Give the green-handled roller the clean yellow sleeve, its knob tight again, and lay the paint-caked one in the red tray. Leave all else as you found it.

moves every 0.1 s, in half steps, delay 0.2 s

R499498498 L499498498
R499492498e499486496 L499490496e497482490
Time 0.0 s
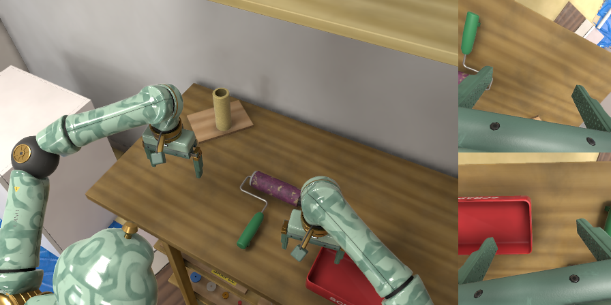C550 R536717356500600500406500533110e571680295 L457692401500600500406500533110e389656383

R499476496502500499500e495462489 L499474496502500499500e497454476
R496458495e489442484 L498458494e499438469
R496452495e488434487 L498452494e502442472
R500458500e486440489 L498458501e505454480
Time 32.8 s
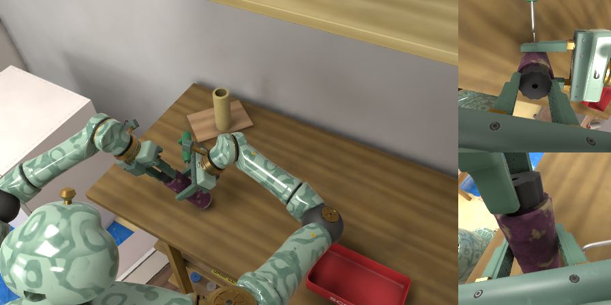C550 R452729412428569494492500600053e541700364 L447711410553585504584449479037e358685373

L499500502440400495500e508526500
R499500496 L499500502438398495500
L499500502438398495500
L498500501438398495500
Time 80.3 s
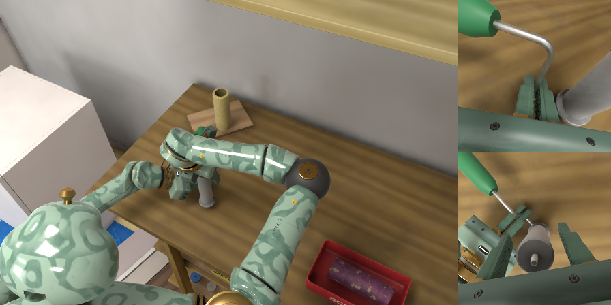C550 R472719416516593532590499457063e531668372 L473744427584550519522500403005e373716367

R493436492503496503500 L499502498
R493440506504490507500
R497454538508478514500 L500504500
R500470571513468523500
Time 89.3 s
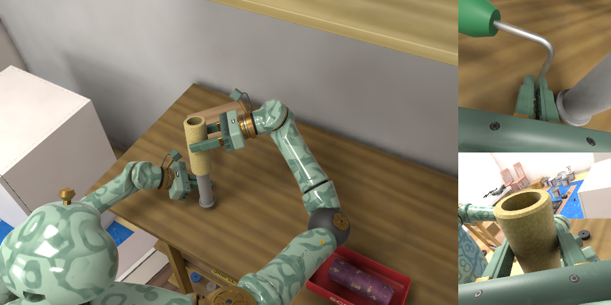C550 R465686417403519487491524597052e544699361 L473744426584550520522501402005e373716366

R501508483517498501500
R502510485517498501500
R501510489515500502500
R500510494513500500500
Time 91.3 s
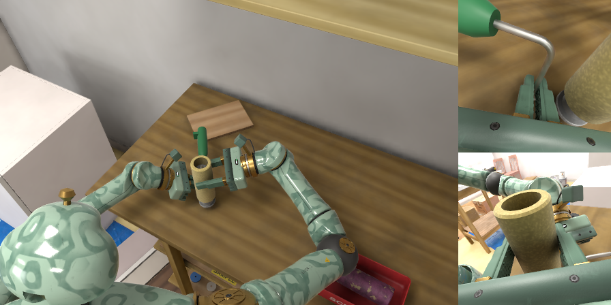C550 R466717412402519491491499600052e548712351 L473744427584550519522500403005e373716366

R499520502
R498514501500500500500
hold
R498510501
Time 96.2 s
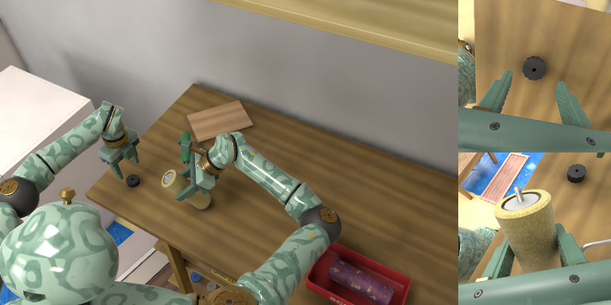C550 R451729411429570493491501600052e540702364 L411734435499600501555500584059e371679374

L500560500498500499500
L501556498
L501536498
L500516500
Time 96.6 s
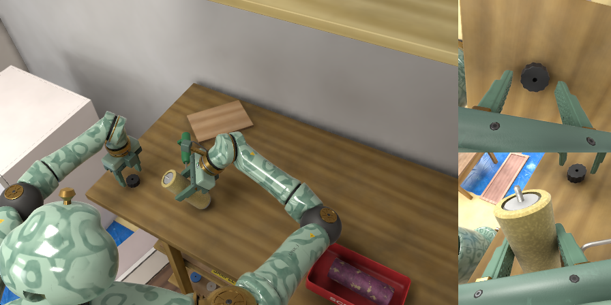C550 R451729411429570493491501600052e540702364 L410743435500600500555500584059e372684374

L498506501
hold
hold
hold
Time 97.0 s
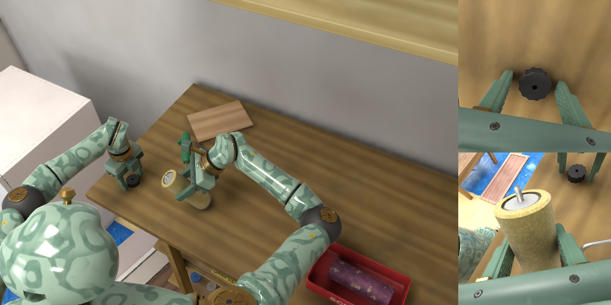C550 R451729411429570493491501600052e540702364 L411748435500600500555500584059e372687374

L502498499500500500460
L502498499500500500460
L499500498500500500460
L499500498500500500490
L500500500500500500490
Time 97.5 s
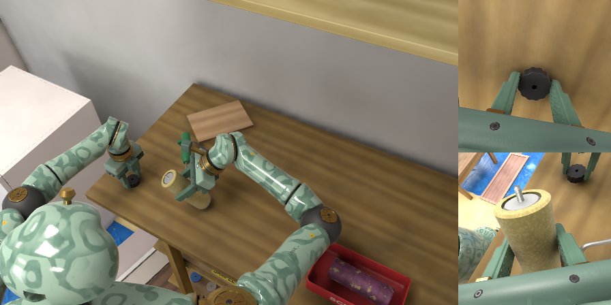C550 R451729411429570493491501600052e540702364 L411748435500600500555500584040e372687374

L500500500500500500490
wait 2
L500496500
L500484500
L501468498499498498500
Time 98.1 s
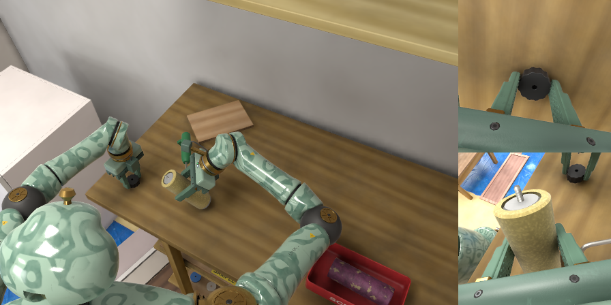C550 R451729411429570493491501600052e540702364 L411748435500600500555500584040e372687374

L506450492501488496500
L513438486500472492500
L526434476497452484500
L535434469496436478500e455494496
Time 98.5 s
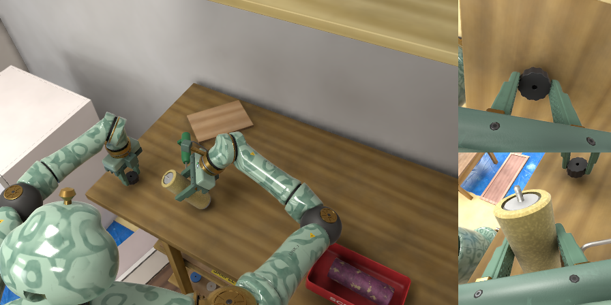C550 R451729411429570493491501600052e540702364 L411742434501600500551499586040e370684374

L537436464493428475500
L539436462488430474500
L542430459486436473500
L545426456485442469500
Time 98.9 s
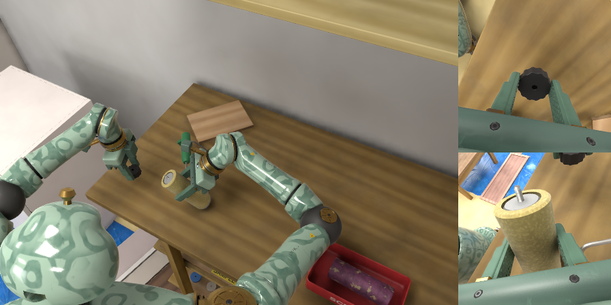C550 R451729411429570493491501600052e540702364 L418727428516599501509497600040e361681373

L547422455484450467500
L547420455487460468500
L547424455487470470500
L541436461488478472500
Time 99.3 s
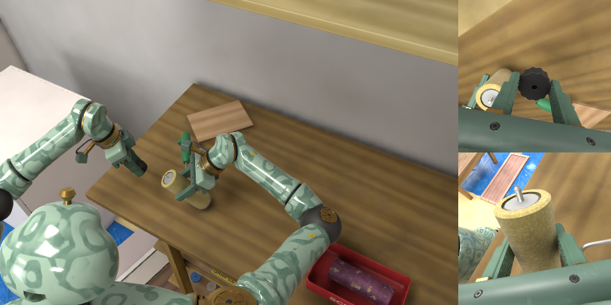C550 R451729411429570493491501600052e540702364 L427711418537593503466511593040e355682372

L528456473492486479500
L514474485497492488500
L507488494
hold
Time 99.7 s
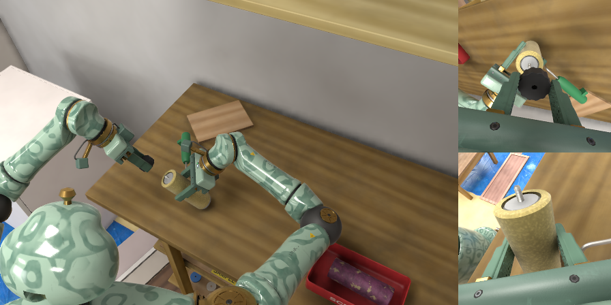C550 R451729411429570493491501600052e540702364 L435698411552585503454525585040e353684372

hold
hold
hold
L510516499
L520534498
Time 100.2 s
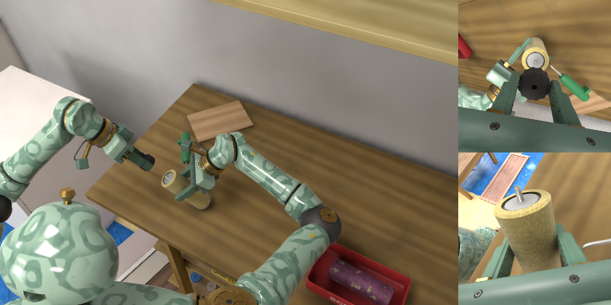C550 R451729411429570493491501600052e540702364 L437696410555584504453527584040e353684372

L529550500
L534554501
L527542500
L513522500
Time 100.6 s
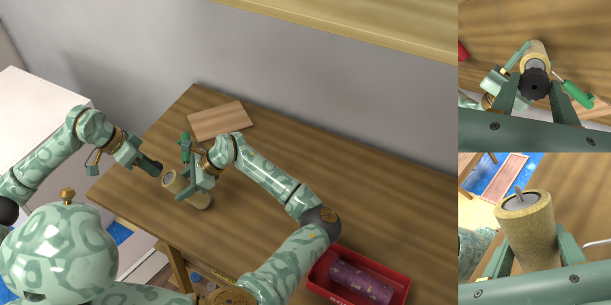C550 R451729411429570493491501600052e540702364 L442704410555584504453527584040e355688372

L504506499
hold
hold
hold
L498498499
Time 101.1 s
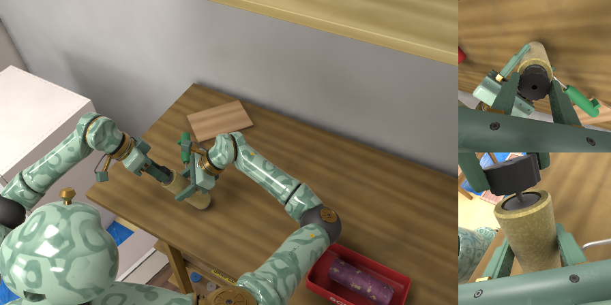C550 R451729411429570493491501600052e540702364 L444709410555584504453527584040e358692372

L498500499
L502502499
L504504501
L504506499
hold
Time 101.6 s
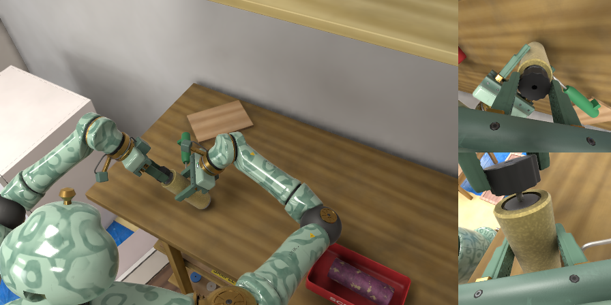C550 R451729411429570493491501600052e540702364 L444709410555584504453527584040e358692372

hold
L500498500
hold
L502500499502502499500
L502502499513518500500
L504506501526540503500
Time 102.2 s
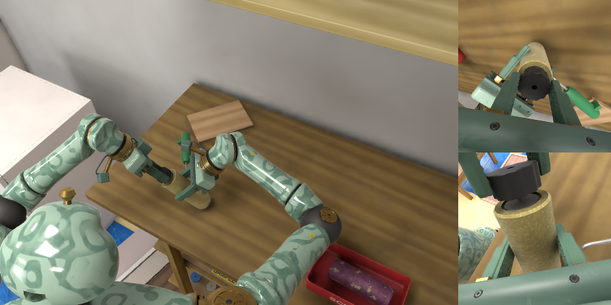C550 R451729411429570493491501600052e540702364 L445710410555584504453527584040e358693372

L504506501541564505500
L504504501553582503500
L502502501559590504500
R498502499 L502502501562592505500
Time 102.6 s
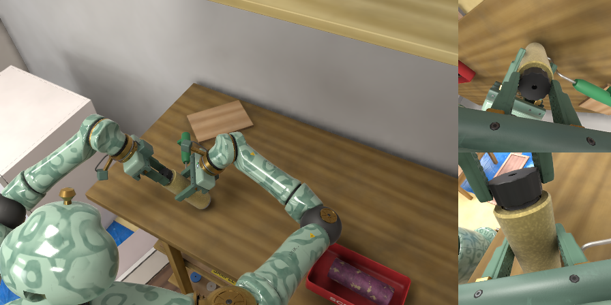C550 R451729411429570493491501600052e540702364 L445711410555584504472514595040e358691372

L502502501559590504500
L502502501559590504500
L502500501561592503500
L504500501562592505500
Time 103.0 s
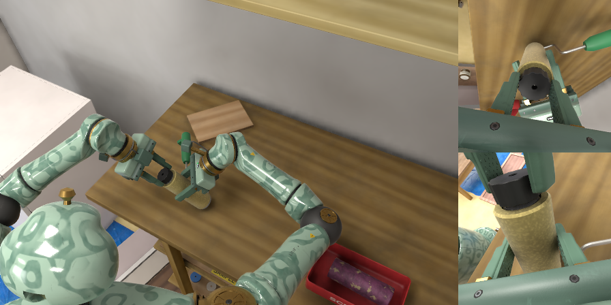C550 R451729411429570493492501600052e540702364 L445711410554584504545467583040e356687373

L504500501559592504500
L504500501559592504500
L504500501559592504500
L504500499559592504500
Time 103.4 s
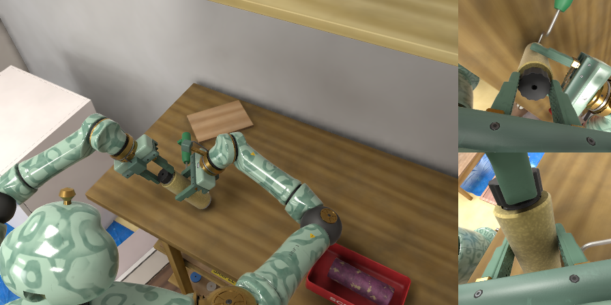C550 R451729412428570493492501600052e540702364 L446711410554584504583446514040e356684373

L504500499561592503500
L504500499559592504500
L504500499559592504500
L503500497559592504500
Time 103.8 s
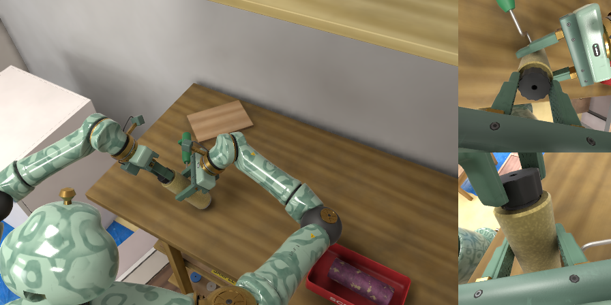C550 R451729412428569493492501600052e540702364 L446711410554584504566460436040e355681372

L503500497559592504500
L503500497560592505500
L503500497560592505500
L501502498560592505500
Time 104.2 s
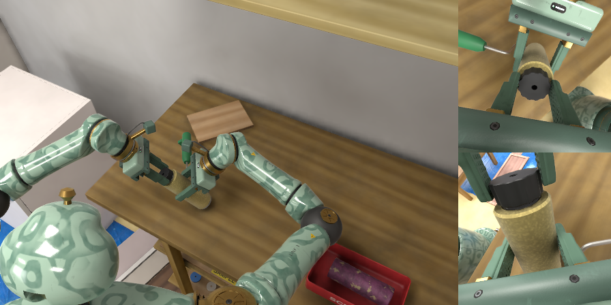C550 R452729412428569493492501600052e540702364 L446711410555584504506501400040e354679372

L501502498560592505500
L501502498560592505500
L499500498560592505500
L498498499560592505500
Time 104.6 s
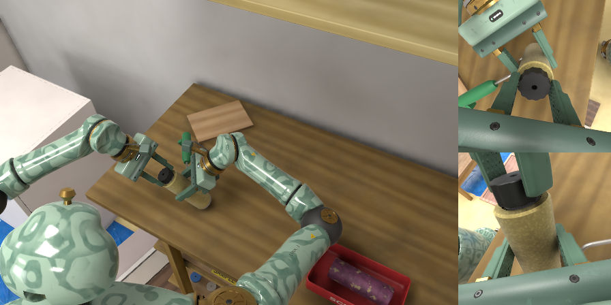C550 R452729411428569493492501600052e540702364 L446711410555583504449538423040e354677372

L498496499560592505500
L496494499556586507500
L498494499537554504500
hold
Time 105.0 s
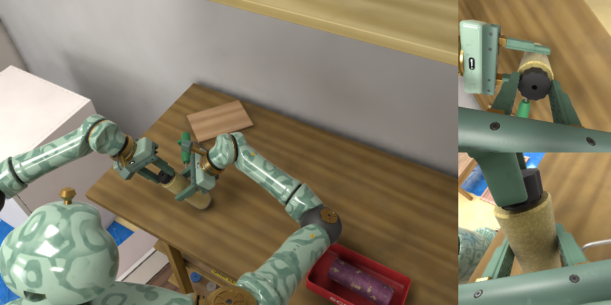C550 R451729411428569493491501600052e540702364 L446711410555583504417555505040e353676372

hold
hold
L502498501487480498519
L505502503472456498500
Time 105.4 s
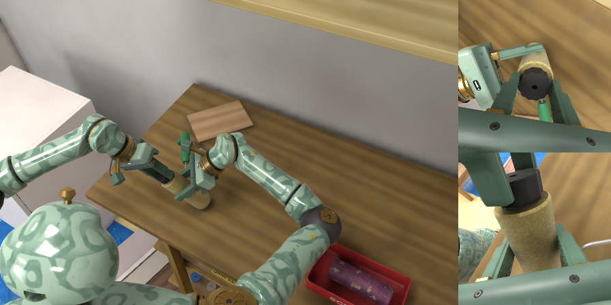C550 R451729411428569493491501600052e540702364 L446711410554584504420550533040e353675372

L504506501455430496500e505514503
L502502499443412496500
L499500498438404495500
L500500500436402496500
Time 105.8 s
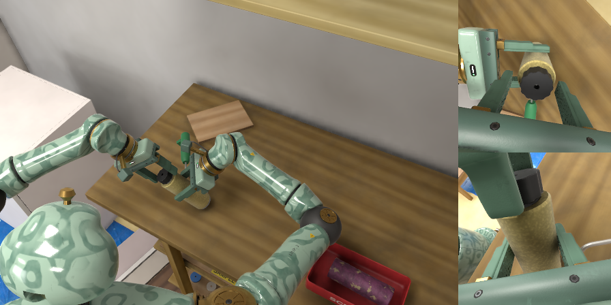C550 R451729411428569493491501600052e540702364 L446711410554584504416554507059e354676372

L500500500436402494500
L500500500436402496500
L499500498436402496500
L501498498436402496500
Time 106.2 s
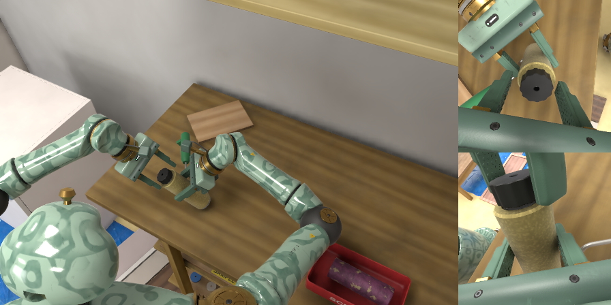C550 R451729411428569493491501600052e540702364 L446711410555584504451536421059e354678372

L500498500438402495500
L500500500438402495500e502516501
L499500498436402496500
L501500498436402496500
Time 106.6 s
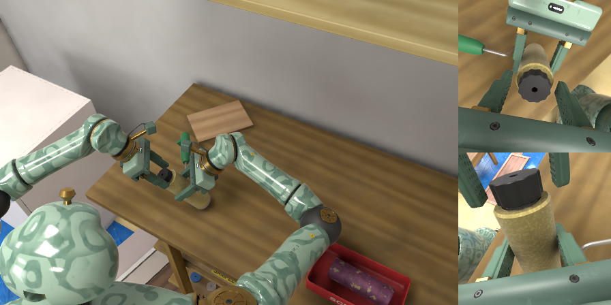C550 R451729411428569493491501600052e540702364 L446711410554584504521491403059e355680372

L502500499436402496500
L502498499436402494500
L500498500438402495500
L499500498438402495500
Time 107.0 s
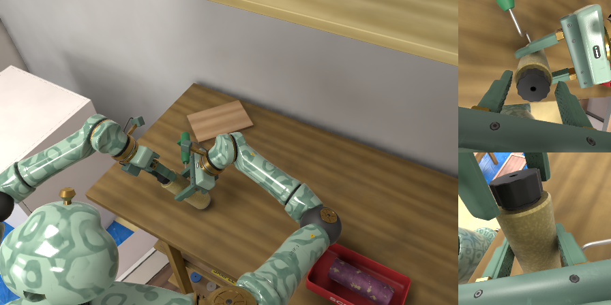C550 R451729411428569493491501600052e540702364 L446711410554584504576452456059e355683373

L499500498436402496500
L500500500436402496500
L502500499436404496500
L501500498436404494500e508524500
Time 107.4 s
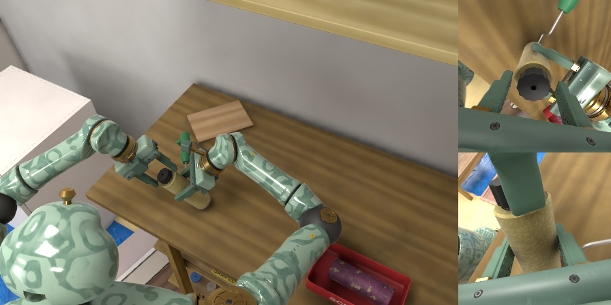C550 R451729411428569493491501600052e540702364 L446711410555584504575449542059e356685373

L499498498436402496500
L500500500436402496500
L502500499436402496500
L501500498441410496500
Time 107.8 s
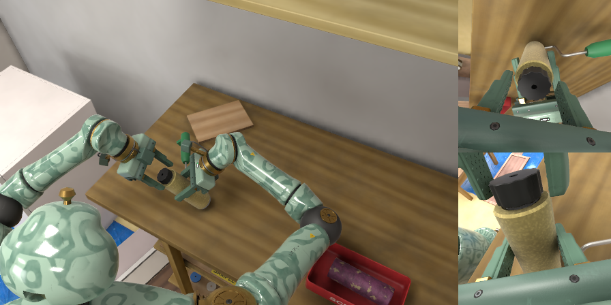C550 R451729411428569493491501600052e540702364 L446711410555584504518483597059e357689373

L499498498464444498500
hold
L500500500
L500500500500500500500
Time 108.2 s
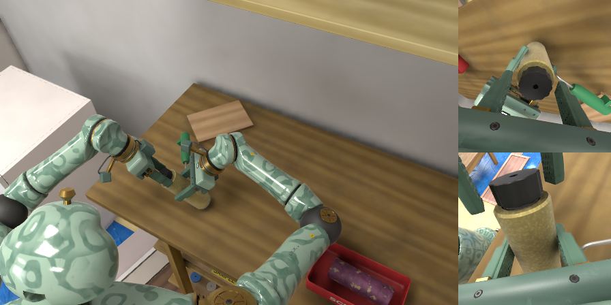C550 R451729411428569493491501600052e540702364 L446711410554584504461521590059e359692372

hold
hold
L499500498515520500460
L499500498530544502460
L499500498545570504460
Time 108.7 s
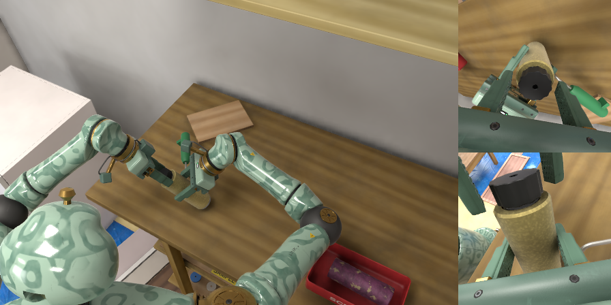C550 R451729411428569493491501600052e540702364 L446711410555584504458523588059e359693372

L499498498557588504490
L499498498564596504490
L500498500564598506490
L500498500564598506500
